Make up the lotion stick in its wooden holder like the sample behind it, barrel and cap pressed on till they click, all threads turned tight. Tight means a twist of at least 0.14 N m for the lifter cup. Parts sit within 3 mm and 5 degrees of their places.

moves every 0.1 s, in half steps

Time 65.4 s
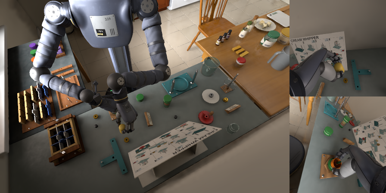C559 R446712353499600500600501492031t515523624i524569626m506569625r491540559l479539554e350657384 L470665306471591469427500568024t515475624i524437625m506435625r490457556l478458551e520661384

R498504500498596500500r499501498l500501498e501560569
R498504500500598500500
R500504500500598500500
R500504500498598502500i498489498r500501499l500501499
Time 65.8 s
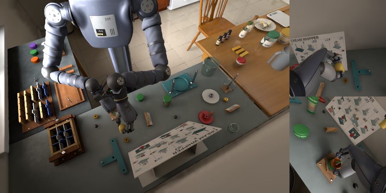C559 R446713353500600501569501428031t515523624i524569626m506569625r490541558l479540552e353671398 L470664306471591469427500568024t515475624i524437625m506435625r490457556l478458551e520661384

R500504500498598502500
R500504500500598500500
R498504500500600500500i498489497r500501499l500501499e598542537 Lt503485496i498507498m501507497
R498504500500596502500e597526516
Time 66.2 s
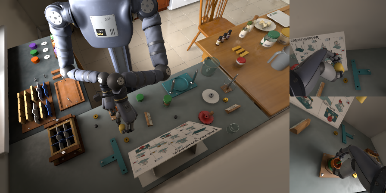C559 R446713353501600501503501400031t515523624i524569626m506569625r490542557l478542551e372683409 L470664306471591469427500568024t515475624i524437625m506435625r490457556l478458551e520661384

R500502500500566502500
hold
R500502502500506502500
hold
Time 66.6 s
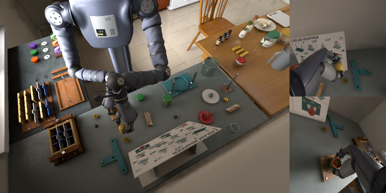C559 R446713353500600500474500404031t515523624i524569626m506569625r490542556l478542551e381684410 L470664306471591469427500568025t517475624i523437625m507435625r490457556l478458551e520661384

R500502500t501515496i499491497m501494498r500501500
R500500500500498500500t500506499i499496499m500497499
R500496500500496500500t500499500i500501500m500501500r500499500
R500496500500484500500t500498500i500502500m499502500r500499500 Lt500485496m499506498
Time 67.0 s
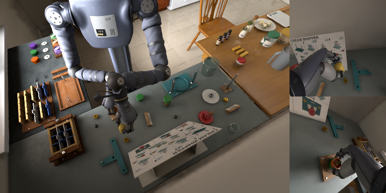C559 R446713353500600500475500403033t515521624i524569626m506569625r490543556l478542551e380684410 L470664306471591469427500568025t517475624i523437625m507435625r490457556l478458551e520661384

R500498500500470500500t500498500i500503500m500503500
R498500500500442500500t500497500i500504500m500504500e434480480
R500500500500416500500i500505500r500499504l500498503
R498500500500402500500t500499500i500503500m500503500l500499503
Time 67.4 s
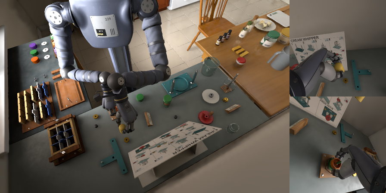C559 R446713353499600500517500401040t515518624i524574626m506574625r490542557l478542551e367680406 L470664306471591469427500568025t516475624i523437625m506435625r490457556l478458551e520661384

R500498500500398498500m501501500r500499507l501498506e406442450
R500498500500398498500l501500503
R500498500502400500500r500500504l500500503
R500498500502402498500l500500502
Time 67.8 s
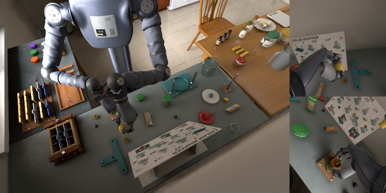C559 R446713353498600500580501441042t515518624i524575626m506575625r490540564l478540557e351667393 L470664306471591469427500568025t516475624i523437625m506435625r490457556l478458551e520661384

R500498498500406498500r500500502
R498498498500408498500
R500498498502408498500l500500501
R502498498502406498500
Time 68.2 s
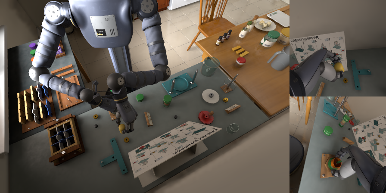C559 R445713353499600499600501507042t515518624i524575626m507575625r490540566l478540558e350654380 L470664306471591469427500568025t516475624i523437625m506435625r490457556l478458551e520661384

R502500500500402500500l500499501
R502500500500400500500l501499501
R500498500502398500500
R500498500502418500500
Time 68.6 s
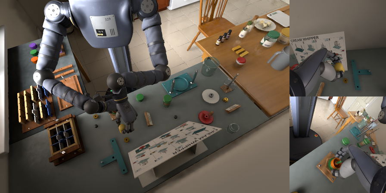C559 R446712353500600499568501574042t515518624i524575626m507575625r490540566l479539560e365651370 L470664306471591469427500568025t516475624i523437625m506435625r490457556l478458551e520661384

R500498500500458500500 Lt500485496i500507498m500507497
R500500500
Re502494496
hold
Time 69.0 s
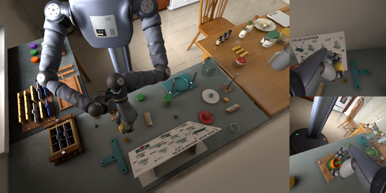C559 R446712353500600499553500585042t515518624i524575626m507575625r490540566l479539560e369649368 L470664306471591469427500568024t515475624i524437625m506434625r490457556l478458551e520661384

hold
Rt500505500i500494500m500495500
hold
R498500500500502500500t500505500i500494500m500495500
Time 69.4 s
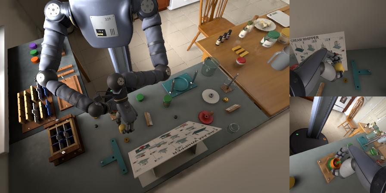C559 R446712353500600499553501585035t515522624i524571626m507571625r490540566l479539560e369649368 L470664306471591469427500568024t515475624i524437625m506434625r490457556l478458551e520661384

R500500500500504500500t500499500i500498500m500498500
R500502500500508500500t501507499i499495499m500497499r500500499l500500499
R500502500500514500500t501516496i499492498m499494498r500500497l500500497
R498502500500530500500t502522494i499489497m499491497
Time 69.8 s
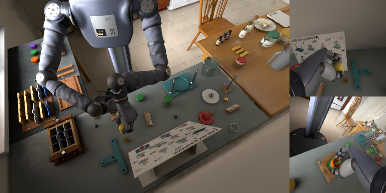C559 R446713353500600500558500581032t515523624i524570626m506570625r490540565l479539558e368649368 L470664306471591469427500568024t515475624i524437625m506434625r490457556l478458551e520661384

R498504500500548500500r500500497l501500497
R500504500500570500500t502521495i498488497m500489497r500500497l501501498
R500504500500590500500l501501498
R500504500498596500500i498488497m500490497r500500497l500500498e434508540
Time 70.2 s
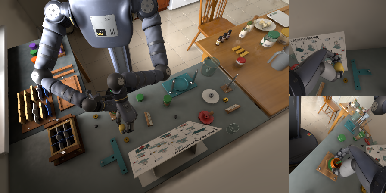C559 R446713353499600500591501542030t515524624i524569625m506569625r491540561l479540555e356652375 L470664306471591469427500568024t515475624i524437625m506434625r490457556l478458551e520661384

R500504500498594500500e448516544
R498504500500590500500t502521494r499500497l500500498
R500504500500588498500
R500504500500592500500e498558560
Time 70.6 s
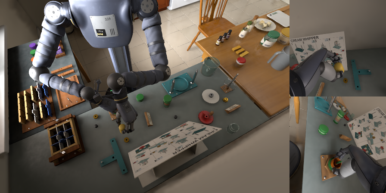C559 R446713353499600500597501475030t515524624i524569625m506569625r490540558l479540553e348657384 L470664306471591469427500568024t515475624i524437625m506434625r490457556l478458551e520661384

R500504500500596500500t503521494r500501499l500501499 Lt502485496i498507498
R500504500498590500500
R500504500498576502500
R500504498500564502500r500501499l500501499
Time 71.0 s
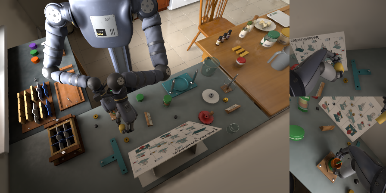C559 R446713353500600500562500422030t513524624i524569625m506569625r490541557l478541552e354671397 L470664306471591469427500568025t515475624i523437625m506435625r490457556l478458551e520661384

R498504498500558502500
R498502500500558502500t507522494r500501499
R498502500500560502500
R498504498500560502500t510522494r500501499e556526519
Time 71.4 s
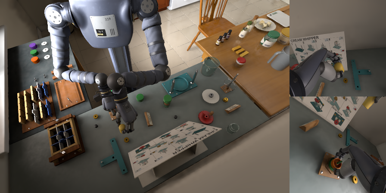C559 R446713353500600500529500404030t510524624i525568625m506570625r490542556l478542551e365679404 L470664306471591469427500568025t515475624i523437625m506435625r490457556l478458551e520661384

R496502498500558502500
R496502499500558502500t512522494m499489496
R498502500500558500500
R502500500500544500500t514522494i497489497m500491497
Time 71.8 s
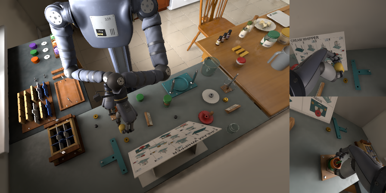C559 R445713353500600500480500402028t508525623i525568625m506568624r490543556l478542551e377683408 L470664306471591469427500568025t515475624i523437625m506435625r490457556l478458551e520661384

R502502500500522502500
Rt517522494
Ri497487497m499494498
hold
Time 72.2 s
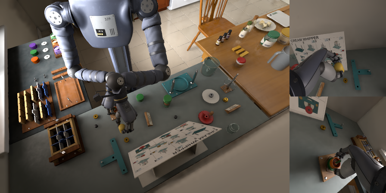C559 R445714353499600500471500404027t509525623i524569625m506566624r490543556l478542551e380684409 L470664306471591469427500568025t515475624i523437625m506435625r490457556l478458551e520661384

R508500499t509511498i498493498m500497499
Rt499500500i500499500m501501500
R508498499500498498500t499498500i500501500m501502500
R506496499500496498500t500497500i500503500m500503500
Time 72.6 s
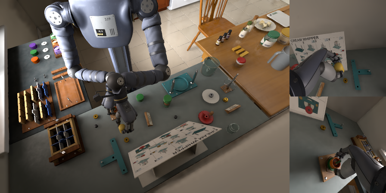C559 R445713353500600500471500404030t507524623i524570626m506567624r490543556l478542551e380684409 L470664306471591469427500568025t515475624i523437625m506435625r490457556l478458551e520661384

R506486501t502496500i500504500m500504500
R504468501500500500500t503492500i500507499m500509500r500499502l500499501
R495450491498504498500t504487501i500512500m500515501r500498506l501497503e505492480
R481436477497508494500t505490501r500499505l501498505e495490475
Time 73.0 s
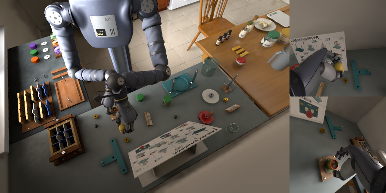C559 R445707352501600500471500404047t510515624i524578625m506577625r490541558l478540552e381683406 L470664306471591469427500568025t515475624i523437625m506435625r490457556l478458551e520661384

R463438461493512489500r500499503l500499503e482490480
R447456443488514486500t503498500r500500502l500500502e465492490
R436470431484518484500r500500502l500500502e454492496 L495504509500502500500
R433474427484520482500r500500502 L487512527500506500500
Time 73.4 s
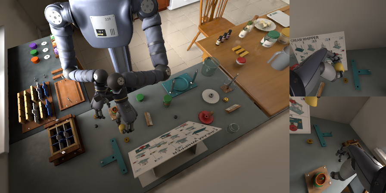C559 R437697342509599493462497408059t514510624i524584626m506584625r490541562l478539556e374681403 L470665306471591469427500568025t515475624i523437625m506435625r490457556l478458551e520661384

R435476427484520480500r500500502 L478522548500512500500
R436476429484518480500i499500500r500500502l501500502 L470532565500516500500
R434476429484518482500r500500502 L462538576500520500500
R434476429484520482500l500500502e468488496 L460538580500522500500e515528540
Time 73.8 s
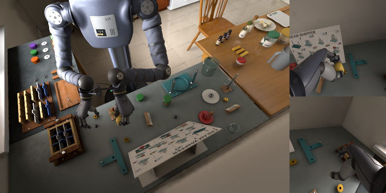C559 R421691323523595478446493416060t515509624i524584626m506584625r490541565l479539558e367679403 L463671320467591473436500577025t515475624i523437625m506435625r490457556l478458551e522668392

R434476429484520482500r500500501 L459538582500520500500e515526540
R435476427484520482500l500500501 L459538582500518500500e509526541
R438478432484518482500 L459538584502518500500e505526541
R443480438484518484500 L459538584502518500500e503524539
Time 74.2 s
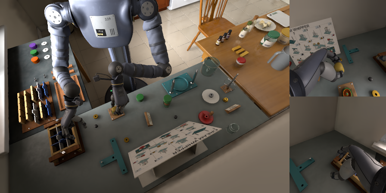C559 R407685307532587463434493426060t515509624i523584626m506584625r490541566l479539560e361677402 L454680338464591478448500585025t515475624i523437625m506435625r490457556l478458551e524673401

R454482448488514486500 L462540576500518500500e505522539
R465486461491510491500 L468546564500516500500e509518539
R479492477495508495500 L478548544502514500500
R493498491496504498500 L489544521502510500500
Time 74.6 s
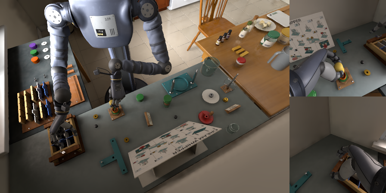C559 R399682297535582455427493432060t515509624i523584626m506584625r490541566l479539560e361675400 L447690352462591482459500591025t515475624i523437625m506435625r490457556l478458551e525677409

R498500498 L497532506500506500500
R500500500
hold
hold
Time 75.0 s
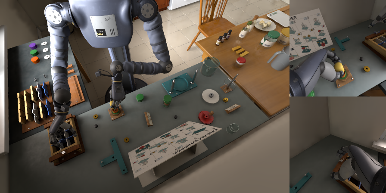C559 R399682297535582454427493432060t515509624i523584626m506584625r490541566l479539560e361676400 L446694353461591483461500592025t515475624i523437625m506435625r490457556l478458551e527678411

hold
L498504498501500494500
L497508496501500490500
L497518496501500492500
L498526498
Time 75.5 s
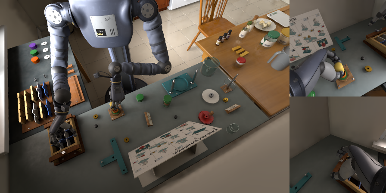C559 R399682297535582454427493432060t515509624i523584626m506584625r490541566l479539560e361676400 L446695352465592484461501592025t515475624i523437625m506435625r490457556l478458551e525678410

L502530500
L502530502e511500507
L500526502
L500522500
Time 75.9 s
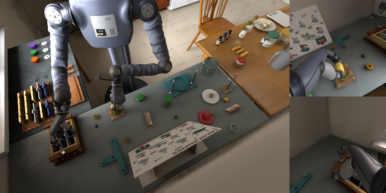C559 R399682297535582454427493432060t515509624i523584626m506584625r490541566l479539560e361675400 L446702352466593484461502592025t515475624i523437625m506435625r490457556l478458551e526678411

L500520500
L500516500
hold
hold
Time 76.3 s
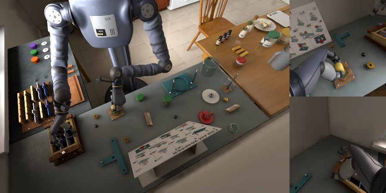C559 R399682297535582454427493432060t515509624i523584626m506584625r490541566l479539560e361675400 L446705352466593484461502592024t516475624i523437625m506435625r490457556l478458551e526679413

Lt500489498i500505499m500505499
L500500500500498500500t500496500i500502500m500502500
Lt500501500i500499500m500499500
L502496500500498500500t500502500i499498500m500498500
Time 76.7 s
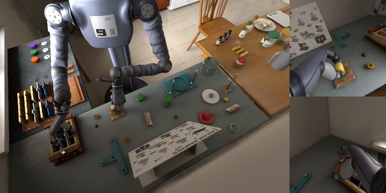C559 R399682297535582454427493432060t515509624i523584626m506584625r490541566l479539560e361676400 L446705352466593483460502592026t515476624i524436626m506434625r490457556l478458551e526679413

L506478503500500500500t500503500i499497500m500497500
L513454506t500504500i500496500m500496500
L531436506498498500500t500511500i500485500m500488500r500502504l500502504
L552432503498492502500t500518500i500478500m500481500r500501503l500501503e531484492
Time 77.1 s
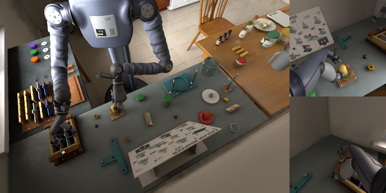C559 R399682297535582454427493432060t515509624i523584626m506584625r490541566l479539560e361676400 L450696353466593483459502591039t515482624i523429626m507428625r490457557l478459552e528678412

L577458496496482501500t500520500i500477499m500478500r500502507l501502506e549484508
L598488488494472501500t500512500r500501504l500500503e560484532
L606504487494468503500r500500504l500500503e565482545
L606504487492468503500r500500502l500500502e565478545
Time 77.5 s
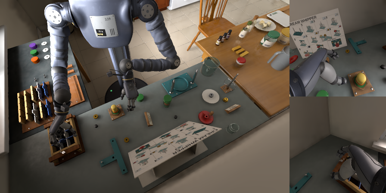C559 R399682297535582454427493432060t515509624i523584626m506584625r490541566l479539560e361676400 L470691351469591473443505582079t515500625i523407625m507406625r490459563l478460557e541674418

L606504487492468501500r500500502e559476544
L606504487494468501500e555474543
L606506487494468501500r500500502l501500501e551472541
L606506487492468501500r500501501e550468537
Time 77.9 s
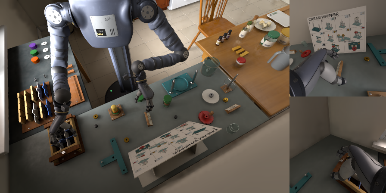C559 R399682297535582454427493432060t515509624i523584626m506584625r490541566l479539560e361676400 L494692348475589461425508566079t515500625i523406625m507406625r490459565l478460559e553668427

L607506485492468501500r500501501
L607504485492468503500
L604504487492468503500
L604506487494468501500e531466522
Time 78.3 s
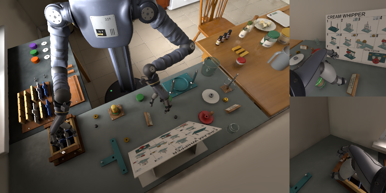C559 R399682297535582454427493432060t515509624i523584626m506584625r490541566l479539560e361676400 L518693345484585451411510545079t515500625i523406625m507406625r490460566l479460559e562661435

L604504487494468501500e530466516
L607504485492468501500
L607506485492468501500
L605504485494468501500
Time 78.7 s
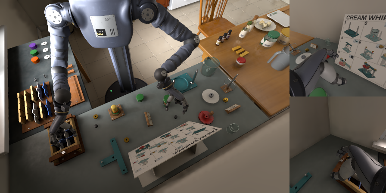C559 R399682297535582454427493432060t515509624i523584626m506584625r490541566l479539560e361676400 L542694342496582443403510522079t515500625i523406625m507406625r490460566l479460559e567654439

L604504487494468501500e514482504
L604504487492468503500e512484502
L605504485492468503500e506490499
L605506485494468501500e501498494
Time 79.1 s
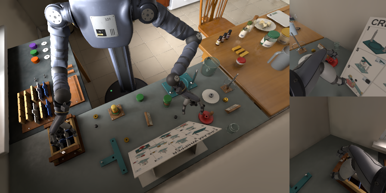C559 R399682297535582454427493432060t515509624i523584626m506584625r490541566l479539560e361676400 L566695338508579439400508497079t515500625i523406625m507406625r490460566l479460559e569651439

L605502483494468501500e498502488
L603504485494468501500e496504483
L603504485492468501500
L605504485492468501500
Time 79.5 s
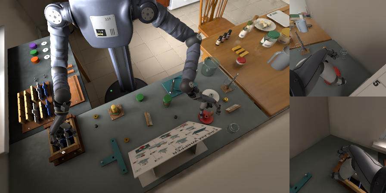C559 R399682297535582454427493432060t515509624i523584626m506584625r490541566l479539560e361676400 L590696335522576439404506473079t515500625i523406625m507406625r490460566l479460559e568652436

L605504485494468501500
L601508483494468503500e486510454
L591522479492468503500e477514441
L573538477492470501500e464520431
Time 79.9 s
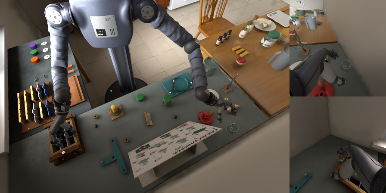C559 R399682297535582454427493432060t515509624i523584626m506584625r490541566l479539560e361676400 L613699332535573442413502450079t515500625i523406625m507406625r490460566l479460559e565655426

L545544480494476499500e462518437
L518538484496484499500e470514452
L503522492498492500500
L500506498
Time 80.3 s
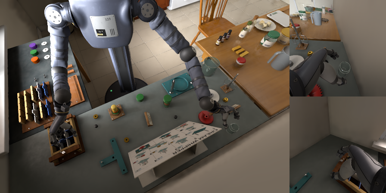C559 R399682297535582454427493432060t515509624i523584626m506584625r490541566l479539560e361676400 L619706328542572444421500439079t515500625i523406625m507406625r490460566l479460559e559658416

L500500500
hold
hold
hold
L505512493t500496500i500506500m500505500
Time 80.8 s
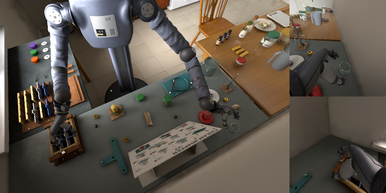C559 R399682297535582454427493432060t515509624i523584626m506584625r490541566l479539560e361676400 L619707328542572445421500439079t515500625i523406625m507406625r490460566l479460559e558658415

L514526484
L517534480t500496500i500506500m500505500
L515534480t500496500i500506500m500505500
L512528483t500496500i500506500m500505500
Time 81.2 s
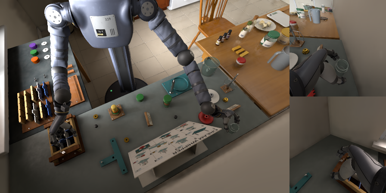C559 R399682297535582454427493432060t515509624i523584626m506584625r490541566l479539560e361676400 L623713324542572444421500439068t516496625i523414625m506412625r490460566l479460559e554658407

L509518489t499496500i500506500m500505500
L505508495t499496500i500505500m500505500
Lt500496500i500505500m500505500
Lt500496500i500505500m500505500
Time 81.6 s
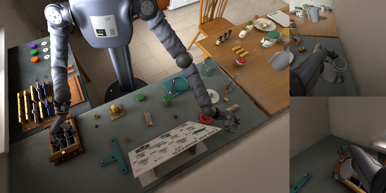C559 R399682297535582454427493432060t515509624i523584626m506584625r490541566l479539560e361676400 L624716323542572444421500439056t515491625i523421625m506418625r490460566l479460559e552657403

Lt500496500i500505500m500505500
Lt500496500i500504500m500505500
Lt500496500i500504500m500505500
Lt500495500i500499500m500505500
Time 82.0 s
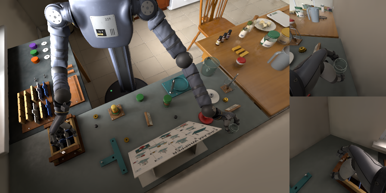C559 R399682297535582454427493432060t515509624i523584626m506584625r490541566l479539560e361676400 L624716323542572444421500439047t515487625i523426625m506425625r490460566l479460559e552657403

Lt500501500m500505500
Lt501480497i499509498m500509497r500500499l500500499
Lt503460488i498520495m499518493r500500497l500500497
Lt506446477i498526492m499525489
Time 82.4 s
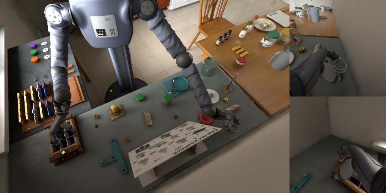C559 R399682297535582454427493432060t515509624i523584626m506584625r490541566l479539560e361676400 L624716323542572445421500439043t515485624i523427625m506427625r490460565l479460558e552657403

Lt506448478r500500497
Lt506448477i497528491m499528488r500500497l501499498
Ll501499498
L498496500r500500497l500499498
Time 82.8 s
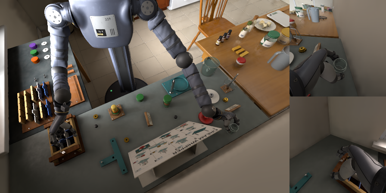C559 R399682297535582454427493432060t515509624i523584626m506584625r490541566l479539560e361676400 L624716323542572445421500439041t515484624i524428625m508427625r490460561l479459555e552657403

L496478501500506500500
L491454505500514500500r500499497l500500498
L474440515500522500500
L455436522500528500500r500499498l500499498e555488594
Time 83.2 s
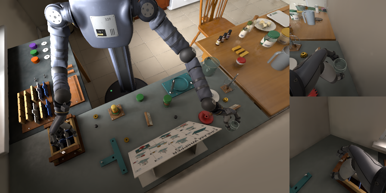C559 R399682297535582454427493432060t515509624i523584626m506584625r490541566l479539560e361676400 L619706324535572440414500449041t515483624i524428625m508427625r490459558l479459553e558658414

L434446528500530500500e553480593
L415458532500530500500e543476586
L407468535500530500500r499499499l500500499e536474579
L407470535500530500500e532468569
